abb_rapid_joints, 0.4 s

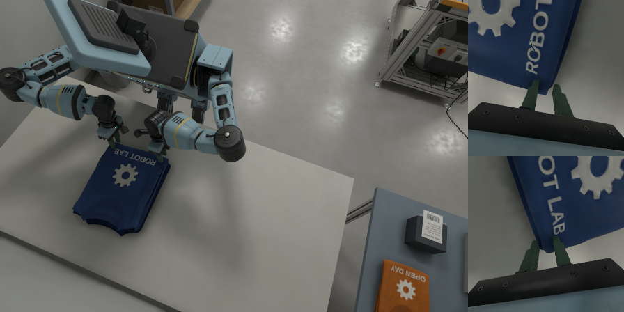R joints 129 33 -105 138 -106 83 18, 371 -116 69, 25 -2 -97, 97 -2 25, 28. L joints 131 31 -106 137 -105 80 17, 371 103 70, 24 0 -97, -97 1 -24, 28. Torso joints 366. Base. Camera 779 500 1159, -42 -8 -91, -28 96 4
T_ROB_R: MoveAbsJ [129.1,33.4,-104.7,138.2,-106.0,82.6,17.6], vmax, fine, tool0;
T_ROB_R: g_MoveTo 27.8;
T_ROB_L: MoveAbsJ [130.9,31.3,-105.8,136.9,-104.5,79.9,16.8], vmax, fine, tool0;
T_ROB_L: g_MoveTo 27.6;
Set_torso [365.8];
Set_base [0.0,0.0,0.0];

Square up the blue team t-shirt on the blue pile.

T_ROB_R: MoveAbsJ [132.9,36.1,-99.1,133.8,-91.9,82.4,8.4], vmax, fine, tool0;
T_ROB_R: g_MoveTo 30.8;
T_ROB_L: MoveAbsJ [135.2,33.9,-101.0,132.5,-90.2,79.2,7.8], vmax, fine, tool0;
T_ROB_L: g_MoveTo 31.6;
Set_torso [367.0];
Set_base [0.1,0.0,0.0];
